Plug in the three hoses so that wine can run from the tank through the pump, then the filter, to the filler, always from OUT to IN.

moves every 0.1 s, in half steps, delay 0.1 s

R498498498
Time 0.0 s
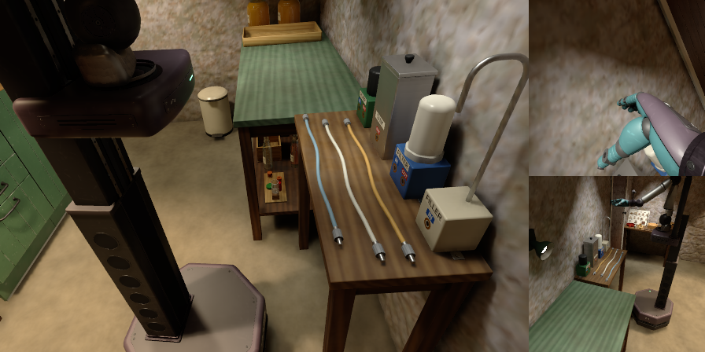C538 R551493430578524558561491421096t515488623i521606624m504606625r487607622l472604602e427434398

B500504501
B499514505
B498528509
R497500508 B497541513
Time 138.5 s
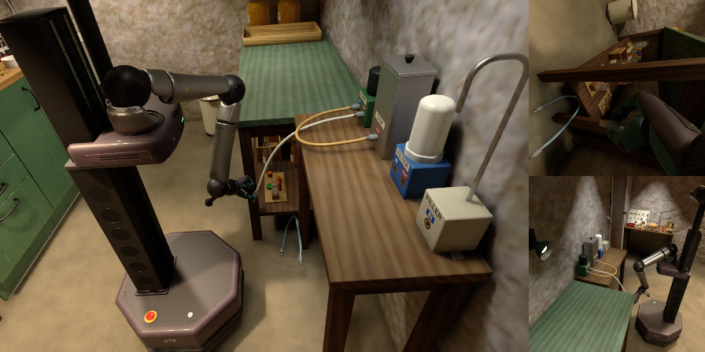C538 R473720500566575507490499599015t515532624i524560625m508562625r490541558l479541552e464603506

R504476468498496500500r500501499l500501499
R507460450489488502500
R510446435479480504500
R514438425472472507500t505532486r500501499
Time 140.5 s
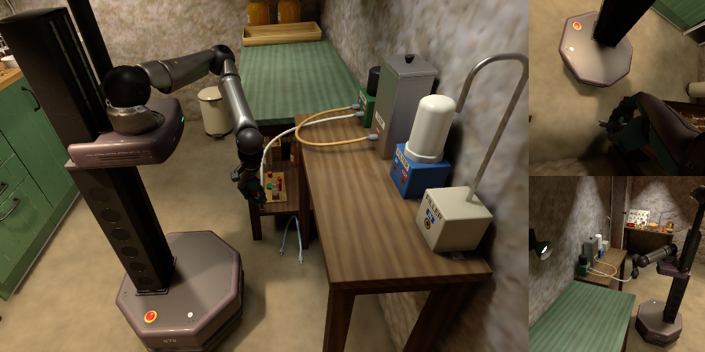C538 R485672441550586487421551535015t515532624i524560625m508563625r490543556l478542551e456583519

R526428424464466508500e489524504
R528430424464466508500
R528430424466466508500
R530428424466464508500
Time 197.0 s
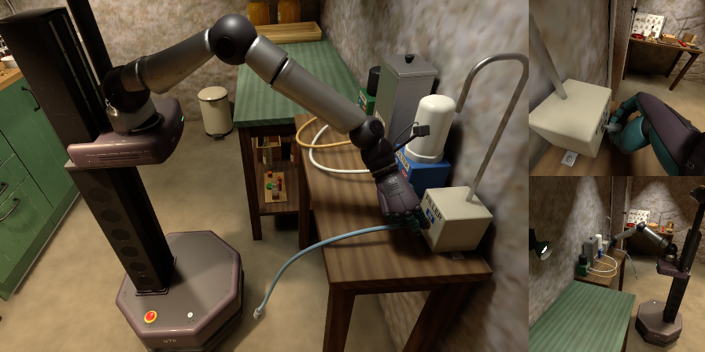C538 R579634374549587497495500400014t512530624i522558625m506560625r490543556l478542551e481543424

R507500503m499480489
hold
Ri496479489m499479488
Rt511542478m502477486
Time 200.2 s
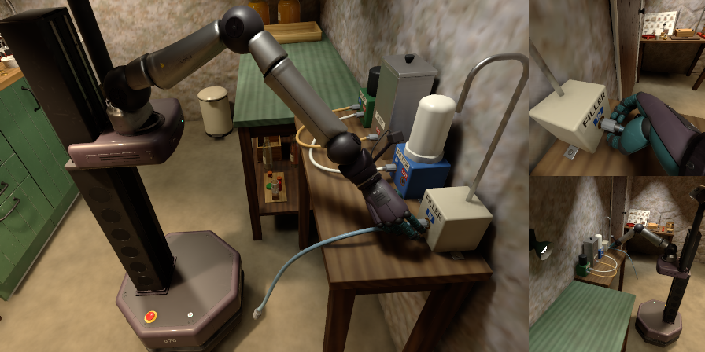C538 R576636375564576504506500400028t515526624i524568625m506568625r490540566l479539560e484541440

hold
Rt500504500i500495500m500495500
Rt500503500i500495500m500495500
Rt500499500i500495500m500495500
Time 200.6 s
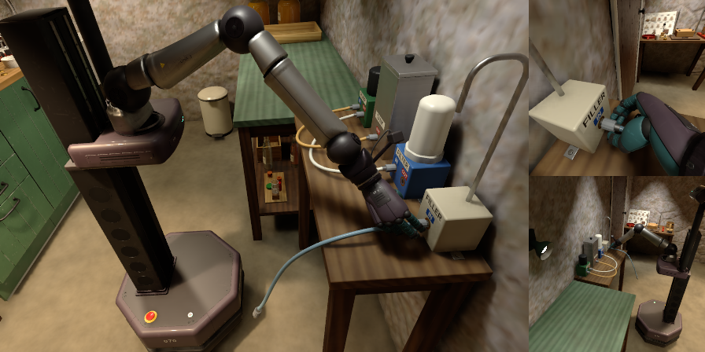C538 R576636375564576504506500400019t515529624i524564626m506562625r490540566l479539560e484541440

Ri500501500m500495500
Rt500502500i499498500m500499500
Rt502522493i498489496m499492496r500500498l500500498
Rt504536485i497481493m499485492r500500497
Rl501500497
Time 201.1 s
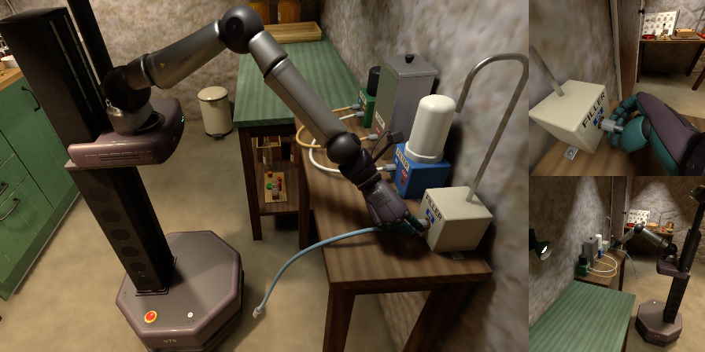C538 R576636375564576504506500400014t515531624i524562626m506558624r490540565l479539559e484541439

R500498502i497480492r500500497
R504498503500504500500t504533485m499486493r500500497l501501497
R509498504500508500500t505537482i496477491m499484492r500500497
R513496506500510502500t506541478i495475490m499481490r500500497l500500498
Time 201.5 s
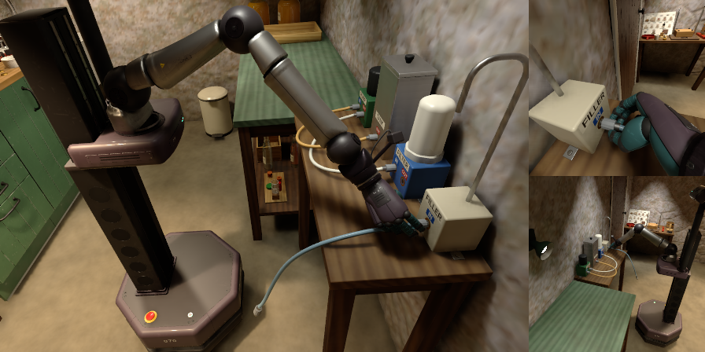C538 R576636375564577503504500400012t515532624i525562626m505556624r490540561l479540555e484541438

R517496507500512502500t507544475i495473488m499480488r500500497l500500498
R523496508500510500500l500500498
R529496509502510500500t508545475m499479488r500501498l500501498
R531496510502508500500i496473488
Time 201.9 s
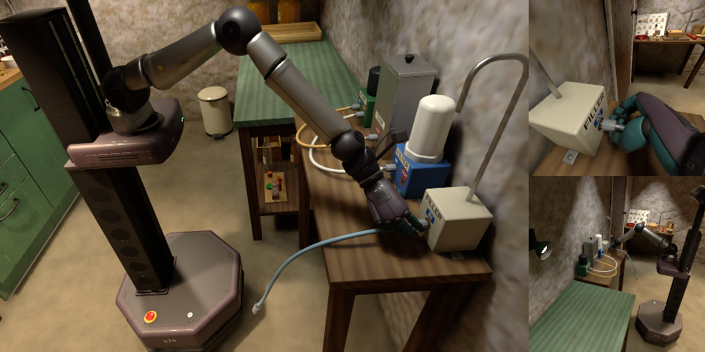C538 R577636374563578498497499400011t512533623i523561626m505556624r491540558l479540553e483541434

R532494512502508500500
R532494514500508500500r499501499l500501499
R530494516500510498500
R529496518500510498500
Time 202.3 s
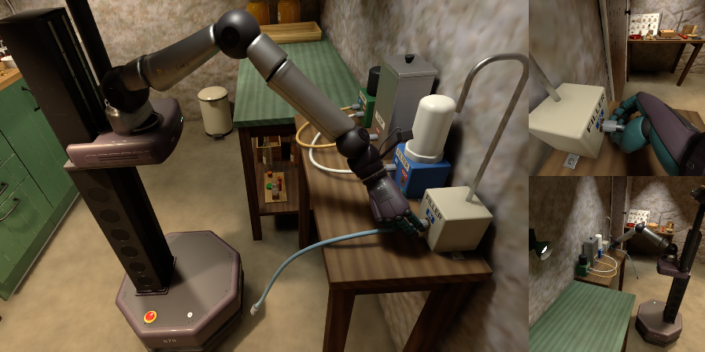C538 R577636374562579494491500400011t509533623i523560625m505557624r490541557l479541552e483542433

R529496518500510498500t512545475r500501499
R527496517
hold
hold
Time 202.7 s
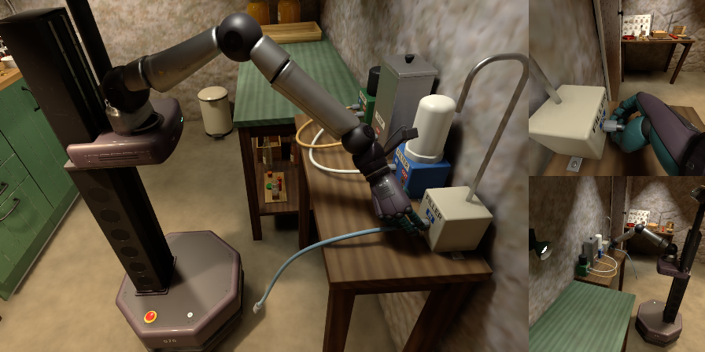C538 R578635375561579490484499401011t509533623i523560626m505557625r490542556l478541551e484544433

hold
hold
hold
hold
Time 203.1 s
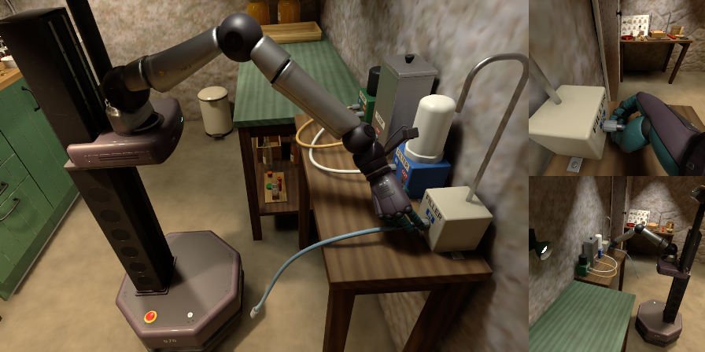C538 R578635375561579489484499401011t509533623i523560626m505557625r490542556l478541551e484544433

hold
hold
hold
hold
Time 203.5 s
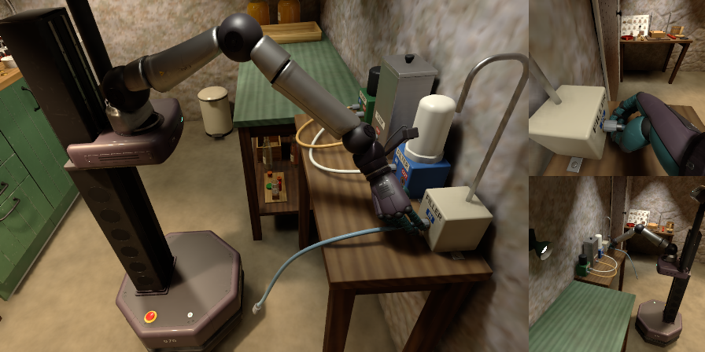C538 R578636375561579489484499401011t509533623i523560626m505557625r490542556l478541551e484544433

hold
hold
hold
hold
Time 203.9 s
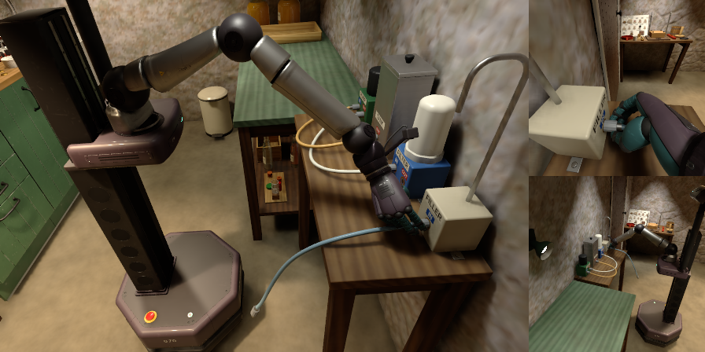C538 R578636375561579489484499401011t509533623i523560626m505557625r490542556l478541551e484544433

hold
hold
hold
hold
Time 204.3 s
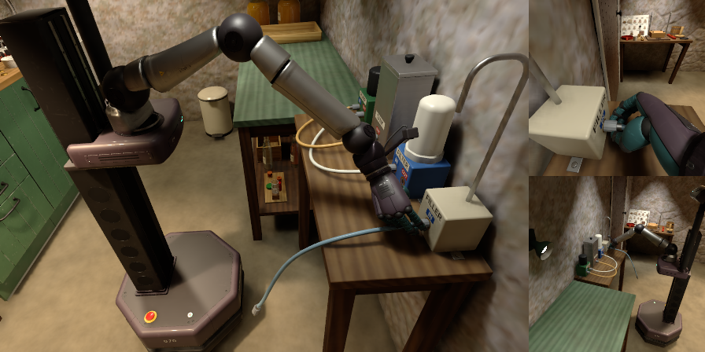C538 R578636375561579489484499401011t509533623i523560626m505557625r490542556l478541551e484544433

hold
hold
hold
R515496509
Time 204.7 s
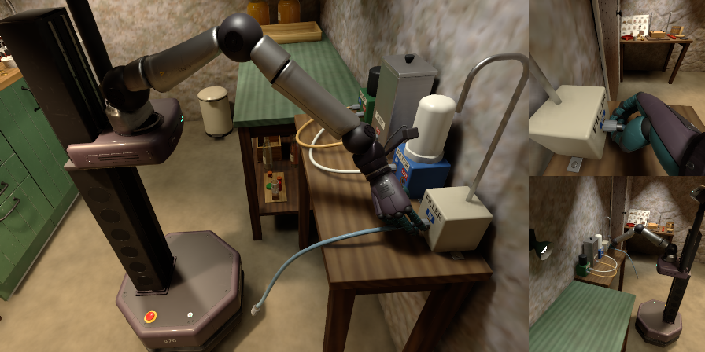C538 R578636375561579489484499401011t509533623i523560626m505557625r490542556l478541551e484544433

R507498505
R500498502
R494500499
R494500501
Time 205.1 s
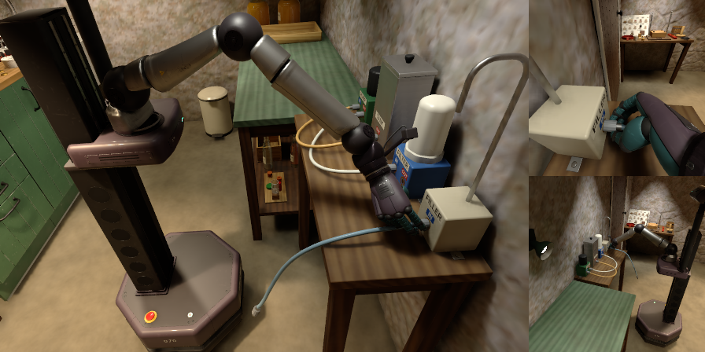C538 R578636375562578490485499401011t510533623i524560626m505557625r490542556l478541551e484543434

R494500501
hold
hold
hold
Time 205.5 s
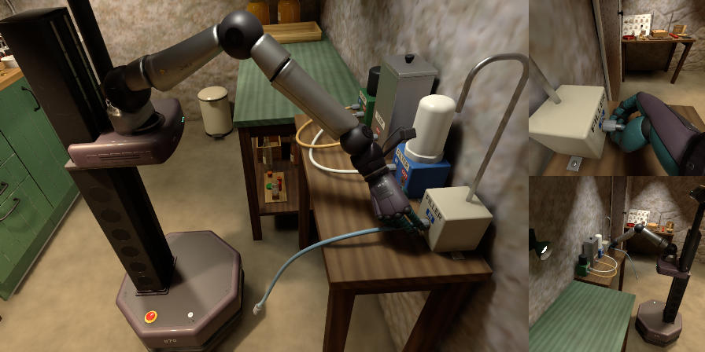C538 R578636375562578491486500401011t511533623i524561626m505557625r490542556l478541551e484542434

hold
hold
hold
hold
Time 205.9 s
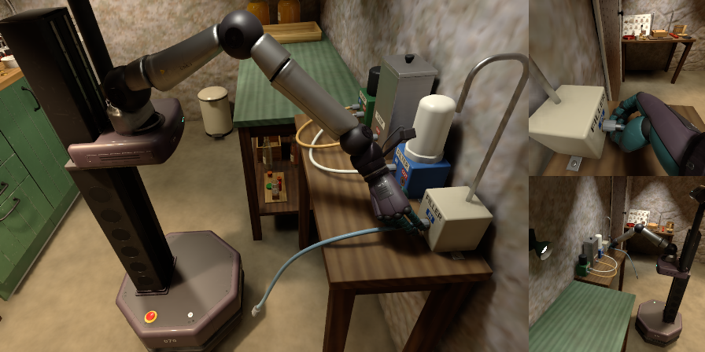C538 R578636375562578491486500401011t511533623i524561626m505557625r490542556l478541551e484542434

hold
hold
hold
hold
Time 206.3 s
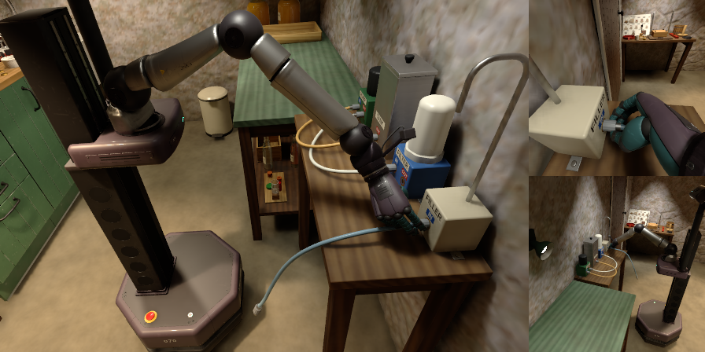C538 R578636375562578491486500401011t511533623i524561626m505557625r490542556l478541551e483542434

hold
hold
hold
hold
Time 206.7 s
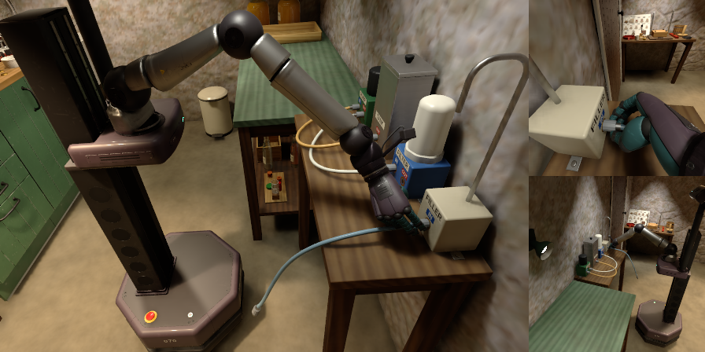C538 R578636375562578491486500401011t511533623i524561626m505557625r490542556l478541551e483542434

hold
hold
hold
hold
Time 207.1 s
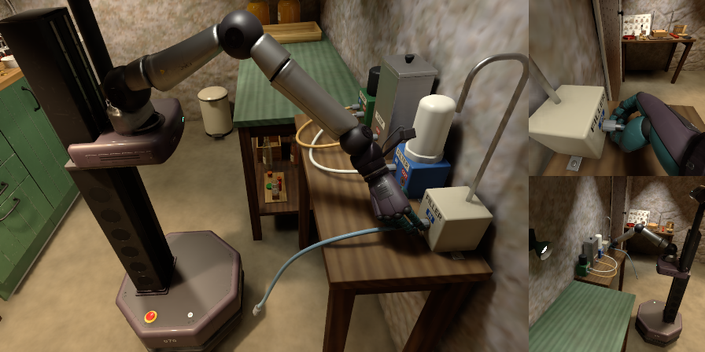C538 R578636375562578491486500401011t511533623i524561626m505557625r490542556l478541551e483542434

hold
hold
hold
hold
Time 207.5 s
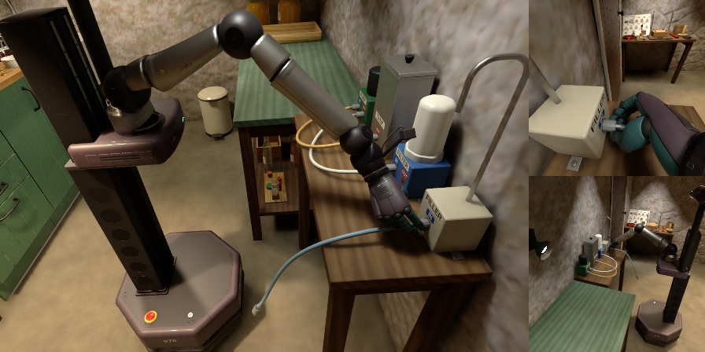C538 R578636375562578491486500401011t511533623i524561626m505557625r490542556l478541551e483542434

hold
hold
hold
hold
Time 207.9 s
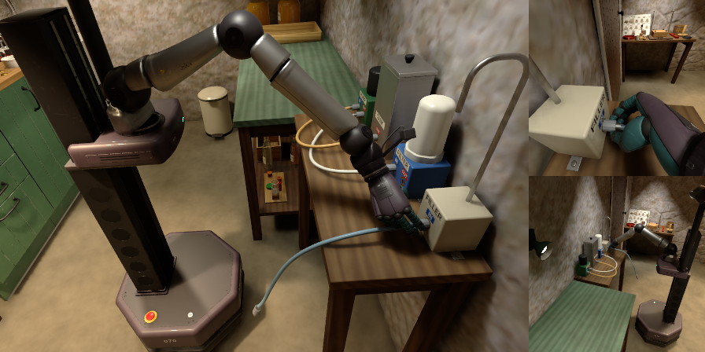C538 R578636375562578491486500401011t511533623i524561626m505557625r490542556l478541551e483542434

hold
hold
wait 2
R496498499i495473488m499477487r500501499
R498500500t508535483i497480492m500485491r500500501l500500501
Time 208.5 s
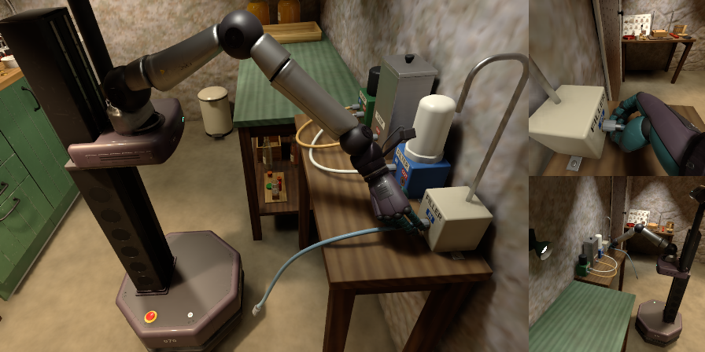C538 R578636375562578491486500401011t511533623i524561626m506557625r490542556l478541551e483542434

Rt505511496i499498498m500502498r500499506l501498503
R498496500t504490500i499511499m500515500r500498505l501497506
R492480501t503486501i499514500m500517501r500498507l501498507
R477464504t503484501i499513500m499516501r500499505
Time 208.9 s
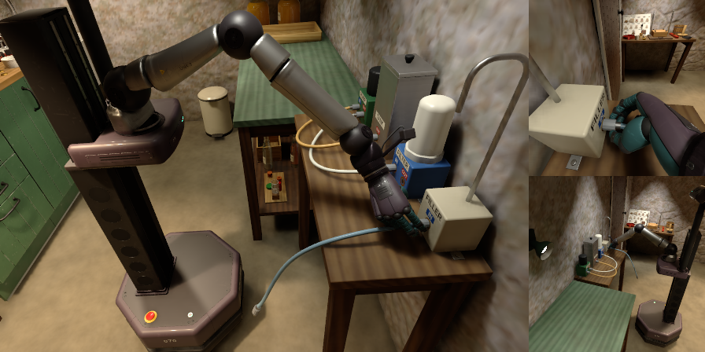C538 R578635375562578491486500401028t515526624i525569625m507569625r490540562l479538557e483542434

R457448514t501491501i499506500m499506500r500500504
R440442526500498502500t500498500i499501500m499501500
R429442534494492509500m500498500e464420542
R424450539488484518500i500499500e461424546
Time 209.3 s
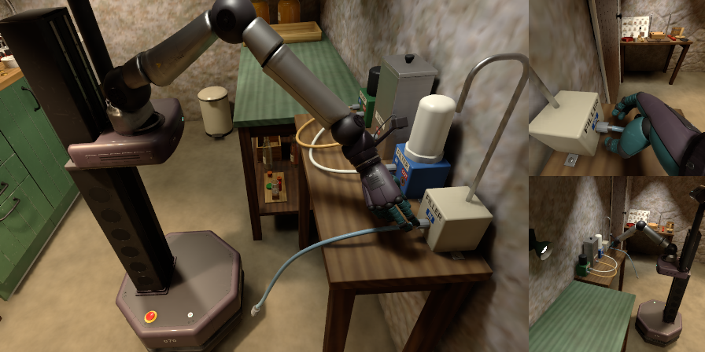C538 R570627378561579491487499401042t516518624i524575626m506575625r490540566l479539559e479531438

R423458541483476527500
R425464543480472531500
R426470545478470532500
R425474543477468534500
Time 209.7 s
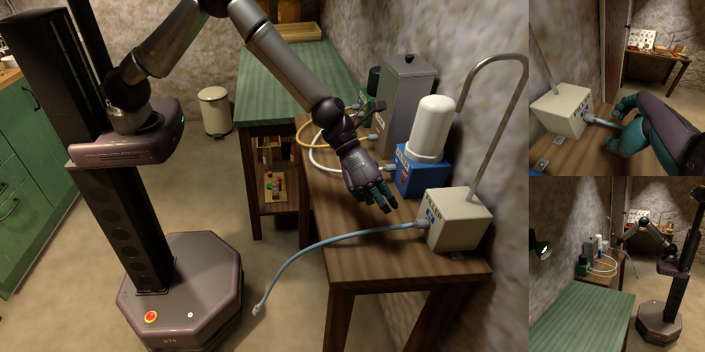C538 R558621385550586490502488401041t515519624i524575625m506574625r490540566l479539559e472520445

R423480543477468534500
R421484540477468534500
R420490538477468534500
R418494534477468534500
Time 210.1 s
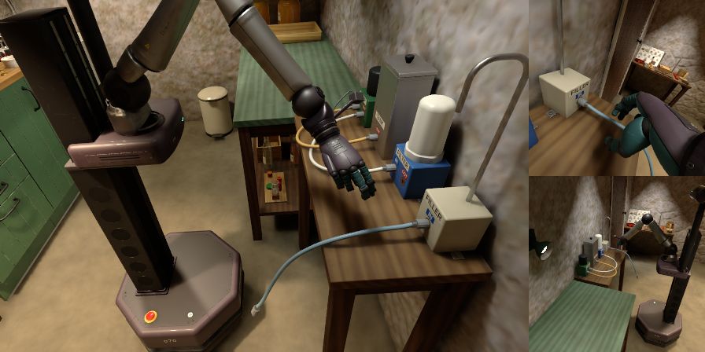C538 R545619391535593486522477405041t515519624i524575625m506574625r490540566l479539559e465512450

R417500531477468534500
R415502529477470534500
R414506525477470534500e470476529
R414508525477470534500
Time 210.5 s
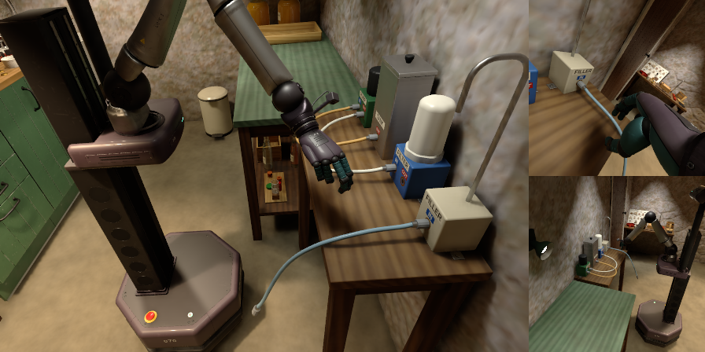C538 R532619396520596479543472414041t515519624i524575625m506574625r490540566l479539559e460507454

R414514523477468534500
R415516521478468532500
R415520519478468532500
R415524517478468532500
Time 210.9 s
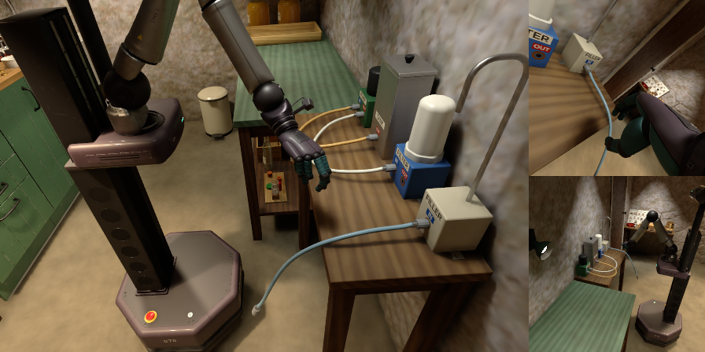C538 R518621399507595469562472427041t515519624i524575625m506574625r490540566l479539559e456504457

R420532516477468534500
R422542516477470534500
R428552515477470534500
R434560516477468534500
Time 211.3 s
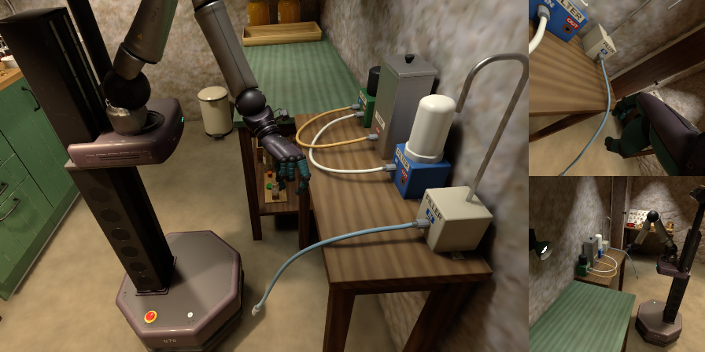C538 R505627401496590457578477442041t515519624i524575625m506574625r490540566l479539559e457505460

R441568513477468534500
R449574513477468534500
R457580512478468532500
R463584511478468532500
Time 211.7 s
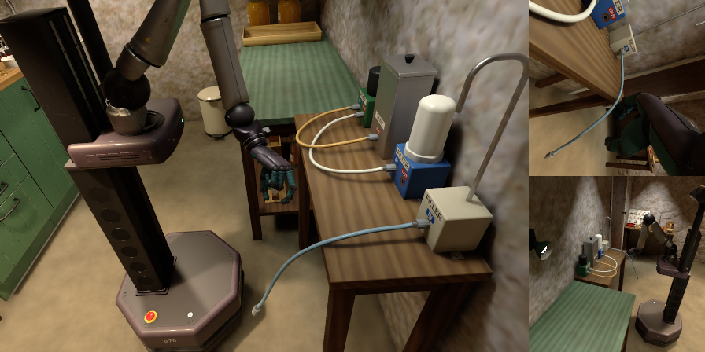C538 R496638403488583445591486460041t515519624i524575625m506574625r490540566l479539559e465513463

R470588511478470532500
R476590510477470534500
R482592509477470534500
R486592508477468534500
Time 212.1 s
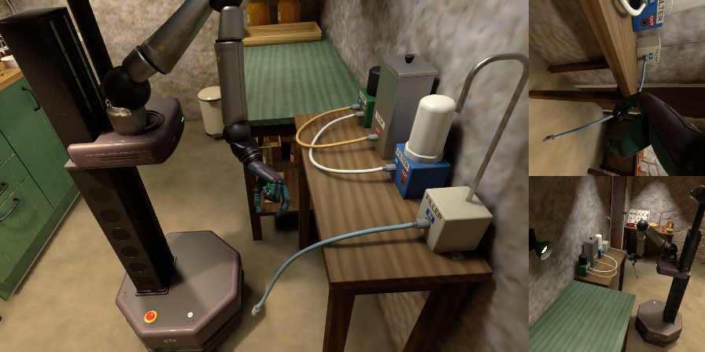C538 R492652404484572433597500477041t515519624i524575625m506574625r490540566l479539559e476529469

R489592506478468532500
R491594506478468532500
R493594507478468532500e532614538
R495594507480468533500e523610539
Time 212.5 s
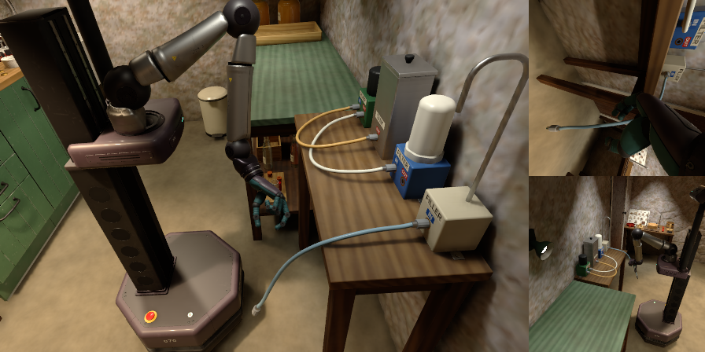C538 R491667405485560421598516493041t515519624i524575625m506574625r490540566l479539559e482547476

R495592505480472531500e516608534
R493588505483476527500e508606532
R493578503488484518500
R495564503494490509500
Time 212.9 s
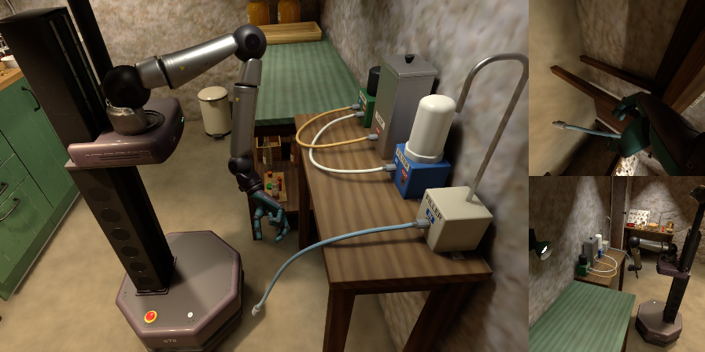C538 R491680406487549414595531504041t515519624i524575625m506574625r490540566l479539559e485563481

R498542502
hold
hold
R498502498
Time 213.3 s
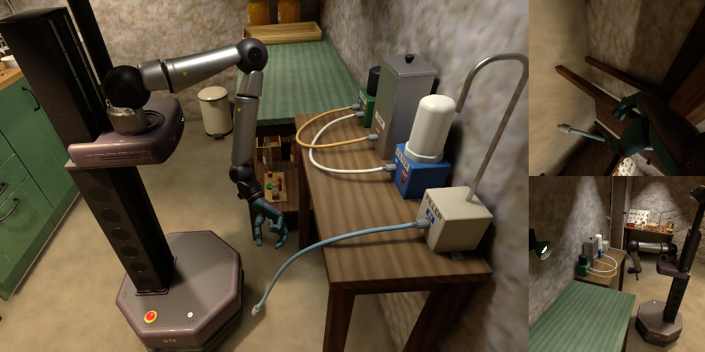C538 R491686406489548413594533506041t515519624i524575625m506574625r490540566l479539559e485569482

hold
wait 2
R490522486
R482544474500502500500
R473572458
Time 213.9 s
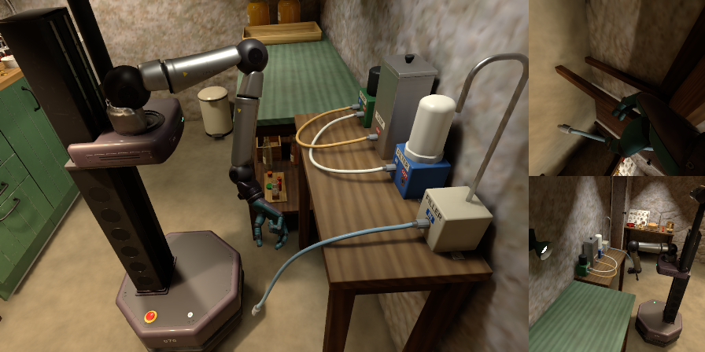C538 R490687405488548413594533506041t515519624i524575625m506574625r490540566l479539559e486572480

R469590447
R463602438498502500500
R459606433
R459598435500502500500
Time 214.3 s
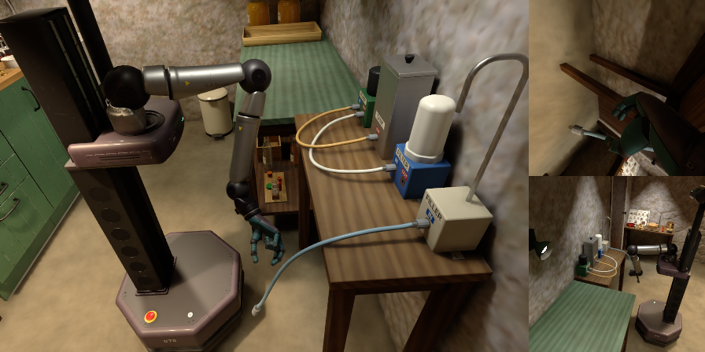C538 R485701397487548413594533504041t515519624i524575625m506574625r490540566l479539559e486589473

R463588438500502498500
R467574445500502498500
R472562452
R479546461
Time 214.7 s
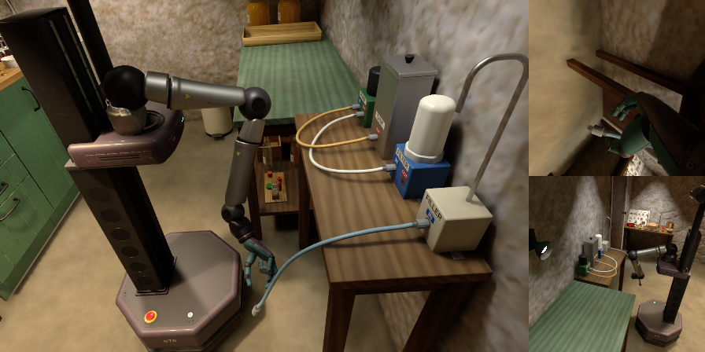C538 R480715387486547413595532503041t515519624i524575625m506574625r490540566l479539559e484604465

R483534470
R489520482
R494510489500500500500
hold
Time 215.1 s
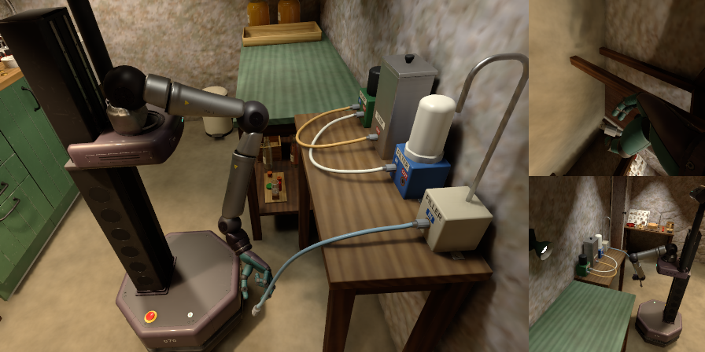C538 R477721383486547413595532503041t515519624i524575625m506574625r490540566l479539559e483609462

hold
hold
hold
Re505494487
Re510486469
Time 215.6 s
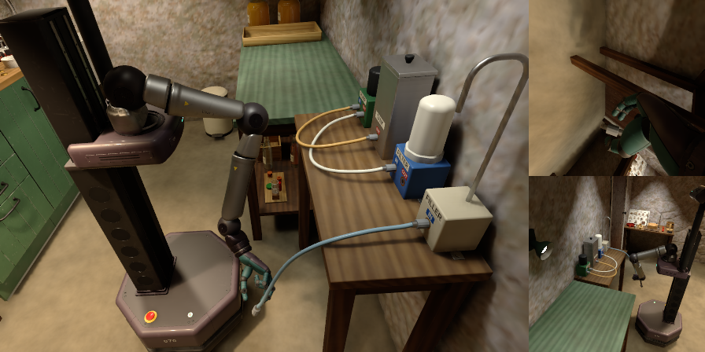C538 R477721383486547413595532502041t515519624i524575625m506574625r490540566l479539559e483609462

Re513482454
R500500498502498500500e512482447
R498500489506486501500e507492452
R495500481510474500500e499504459
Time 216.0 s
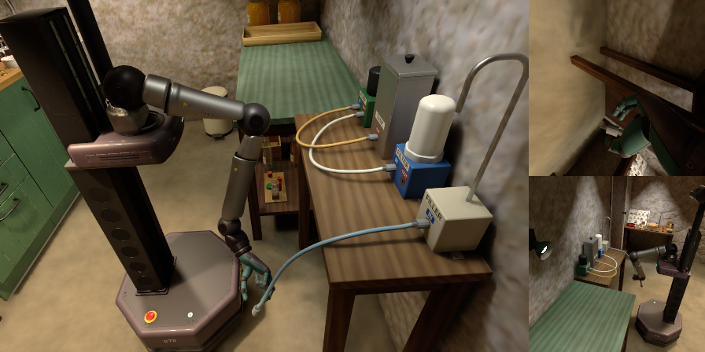C538 R477721382487548413595533503041t515519624i524575625m506574625r490540566l479539559e485606454

R495500475514464501500e496512458
R495500473516458501500e493514448
R495502473516456501500e492516446
R495502473516458501500
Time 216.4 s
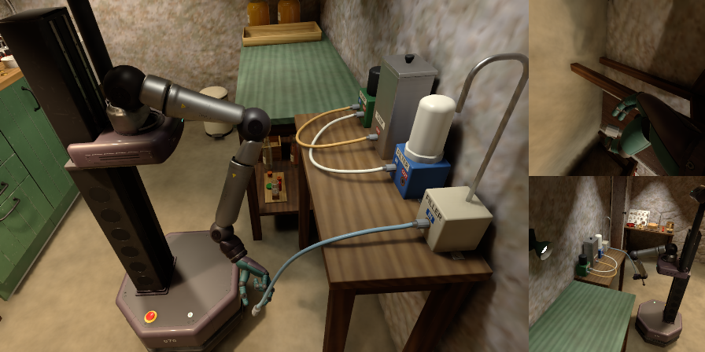C538 R478721379503553415592532523041t515519624i524575625m506574625r490540566l479539559e484608447

R497502475514466503500
R500500478510474502500
R499500484506484501500
hold
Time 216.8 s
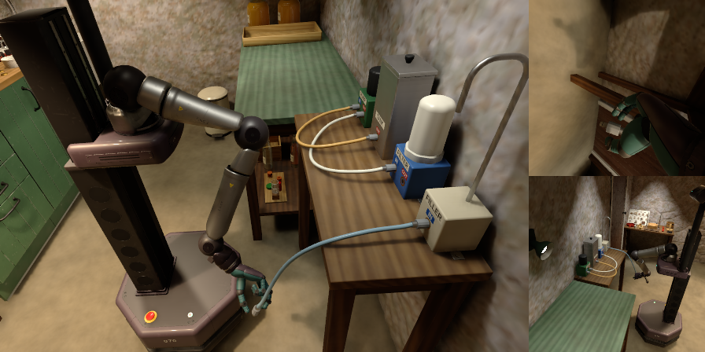C538 R478722375517559421585531542041t515519624i524575625m506574625r490540566l479539559e482611442

hold
hold
hold
Rt500504500i500495500m500495500
hold
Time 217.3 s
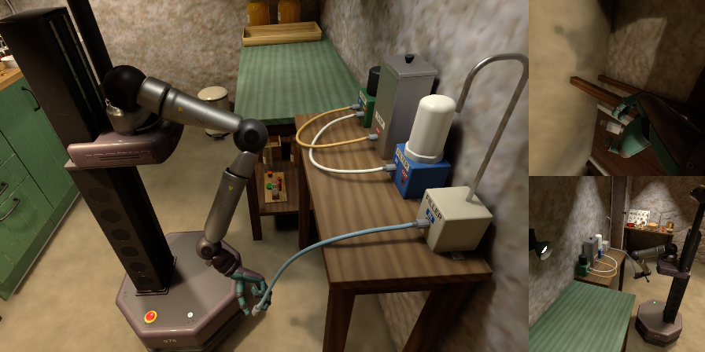C538 R478722374519560422584531544040t515519624i524574625m506574625r490540566l479539559e482611441

Rt500504500i500495500m500495500
Rt499504500i500495500m500495500
Rt499504500i500495500m500495500
Rt500504500i500495500m500495500
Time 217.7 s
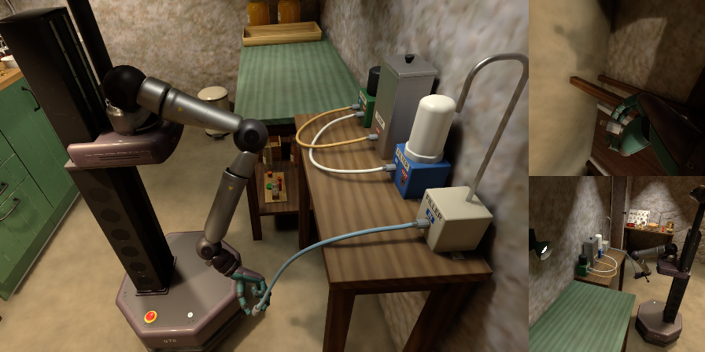C538 R478722374519560422584531544028t515524624i524567625m506567625r490540566l479539559e482611441

Rt500504500i500495500m500495500
Rt500504500i500495500m500495500
Rt500504500i500494500m500495500
Rt500499500i500496500m500499500
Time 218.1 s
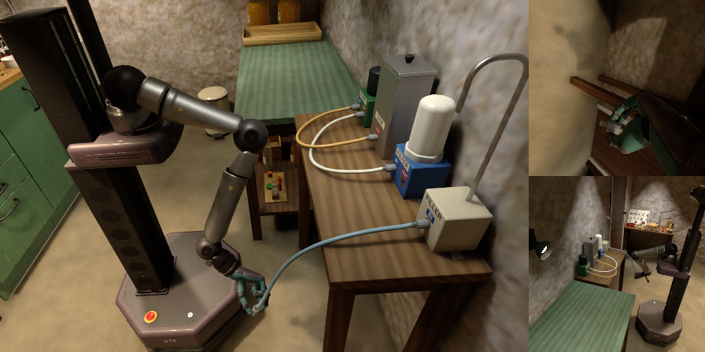C538 R478722374519560422584531544019t515527624i524562626m506562626r490540566l479539559e482611441

Rt501513496i499494498m500495497r500500499l500500499
Rt503527490i498489495m499489494r500500497l500500498
R500496502t504535485i497485493m499485492l501500497
R502482511t504532487r500500497
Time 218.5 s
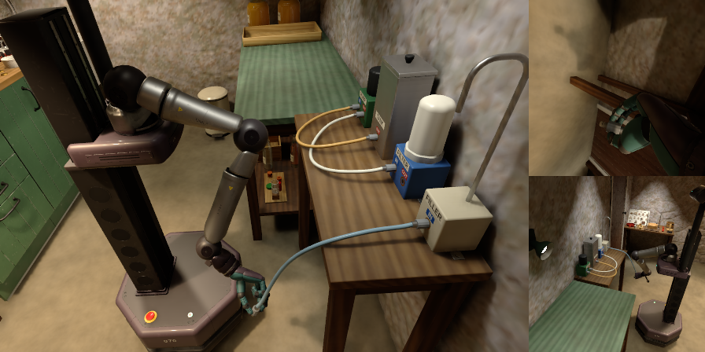C538 R478722374519560422584531544016t515529624i524560625m506560625r490540564l479539558e482611441

R504466523502502498500t504532487i496483494m500485493r500500497l501501497
R508444536507510493500r500500497
R510428547514518488500i497483493r500500497l500500498
R512414555521528484500t503531487r500500497l500500498
